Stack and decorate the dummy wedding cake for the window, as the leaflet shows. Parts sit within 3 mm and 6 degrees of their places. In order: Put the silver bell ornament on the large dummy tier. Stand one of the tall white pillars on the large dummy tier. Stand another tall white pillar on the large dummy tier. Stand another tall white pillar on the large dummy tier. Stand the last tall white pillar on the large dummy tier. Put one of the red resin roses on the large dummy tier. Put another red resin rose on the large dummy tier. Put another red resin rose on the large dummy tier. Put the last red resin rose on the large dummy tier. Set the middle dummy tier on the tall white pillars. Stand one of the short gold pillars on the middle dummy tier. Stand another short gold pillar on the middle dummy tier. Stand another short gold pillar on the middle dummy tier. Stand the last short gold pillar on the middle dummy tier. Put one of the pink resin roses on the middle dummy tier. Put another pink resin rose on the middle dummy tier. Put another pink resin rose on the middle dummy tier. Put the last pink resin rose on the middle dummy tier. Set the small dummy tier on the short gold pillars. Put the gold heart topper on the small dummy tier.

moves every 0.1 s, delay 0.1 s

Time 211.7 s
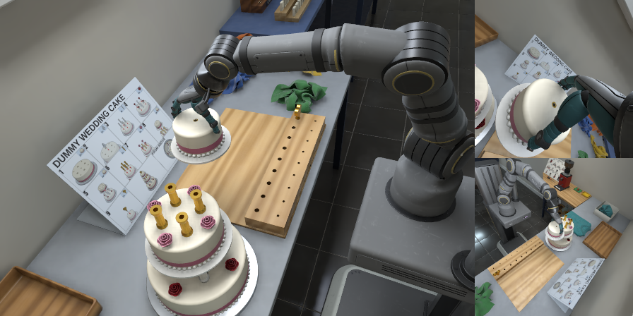C545 R461632409500600500418500557080t513480598i518598598m504597602e559581372

R489469443
R489476440
R489484438e491512476
R489492437
R489499438
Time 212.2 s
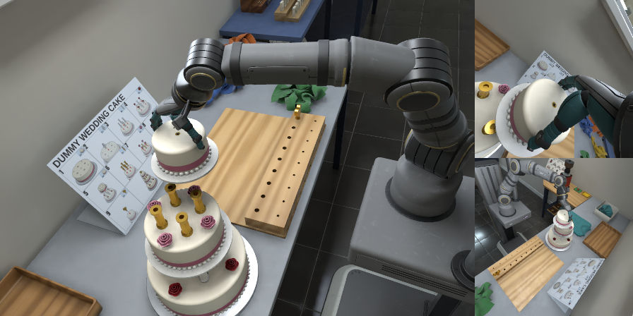C545 R456622385500600500418500557080t513480598i518598598m504597602e557583365

R490505446
R492512459
R495515474
R498515487
R499512496t500518506i498487505
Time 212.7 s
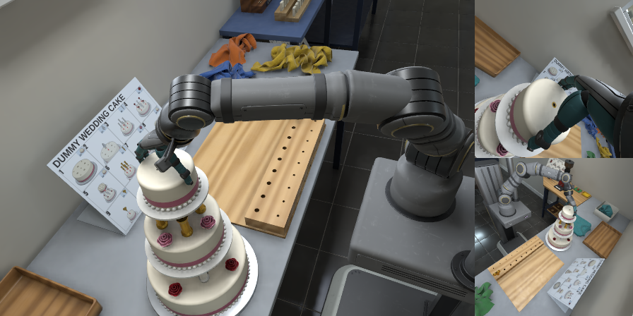C545 R452626367500600500418500557080t513480598i518598598m504597602e553589357

R500508500
hold
R500502501
hold
hold
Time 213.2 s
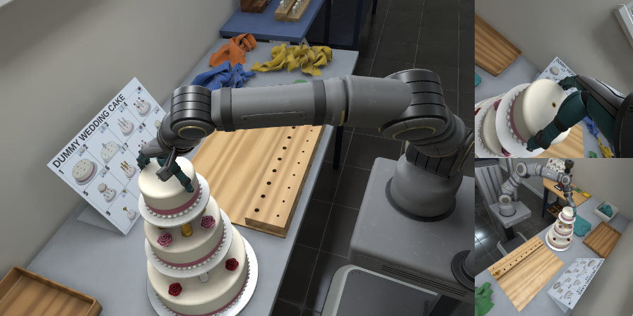C545 R452629366500600500418500557080t513480598i518598599m503596602e553589356

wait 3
Rt498518505m501487502
R501499502
R501499503
hold
hold
Ri499485505m501485503
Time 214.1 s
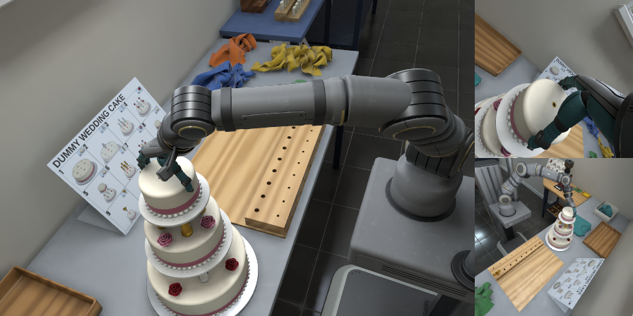C545 R452629366500600500418500557080t513481598i518598599m503597602e553589356

R500499501
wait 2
R499501502500500501500
R499504503501500502500
R499505503
R500505502
R500506502
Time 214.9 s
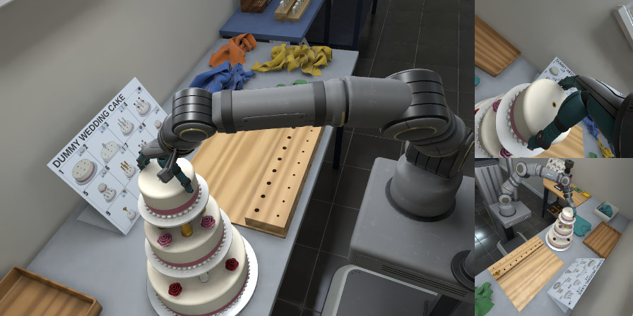C545 R452630366499600501418499557080t513481598i518598599m503597602e554589356

R500508502t498515505
R500508501
R500507501
hold
hold
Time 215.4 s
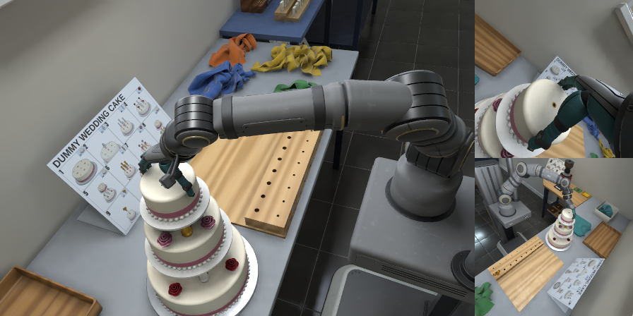C545 R451633366498600501418498557080t512480598i518598599m503597602e554589355

hold
Rt500513505i499490504m501489502
Rt500504502i500497502m500496501
Rt500499500i500501500m500501500
R500499501t498499499i500501499m500501499
Rt500498498i500501498m500501498
R500496502500499500500t502498498i500501498m500502498
R500484502t498495496i500505496m500507495
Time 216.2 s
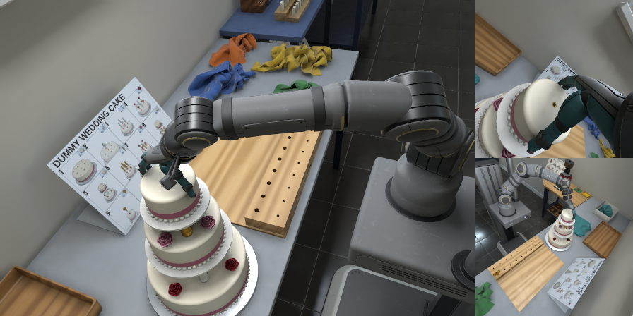C545 R451633366499600501418498557080t512478597i518601597m503599601e554589355

R502471504t499497498i499499501m500499500
R507465514t500501500i499492506m500498500
R515467528500499500500t501500500i500489507m500498500
R523480543i500488507
R528494555500498500500i500488505
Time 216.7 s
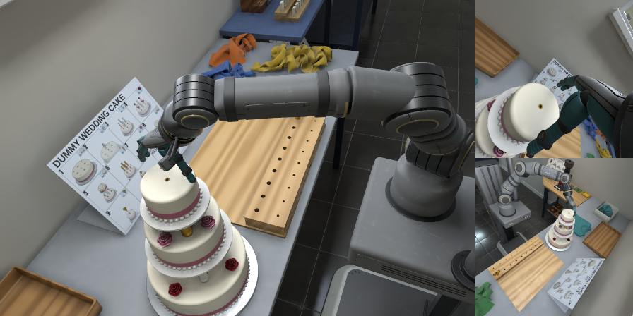C545 R454623371499600501417498556080t513475595i518595601m503600599e557585360

R531511560500497500500i500489504m500501500
R532522561i500490502
R532530559500497499500i500491500e528483531
R532533559500497499500i500489500
R531534559i500490500
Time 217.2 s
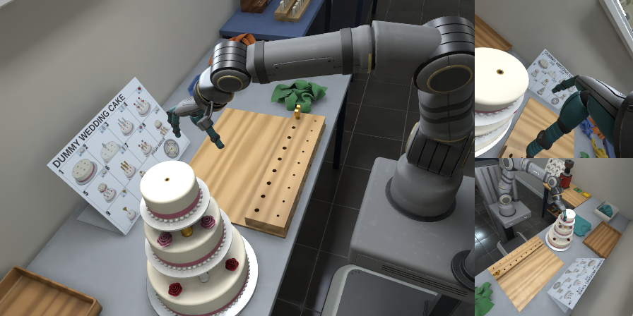C545 R466627392498600501416498554080t513474594i518579606m503601598e568577370

R531534559500498499500t500503502i500501500m500498501
R531534559500498499500t500508504i500499500m500496502
R531534558500497499500t500504503i500496500m500495503
R531533558t500508505i500496500m500491506
R531533558500498500500t500511506i500496500m500489505
